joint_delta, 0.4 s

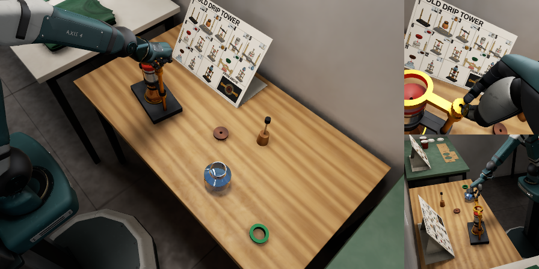R joints -8 13 120 6 27, 578 97 270, 8 29 -95, 97 -24 1, 0, tips 11 40 123, 16 58 126, 6 43 74. Torso joints 588. Base. Camera 156 -549 966, 39 41 -82, 72 -69 0

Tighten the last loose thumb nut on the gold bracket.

R499504505502498515t518479504i500499500m500500499 T498 B500500500
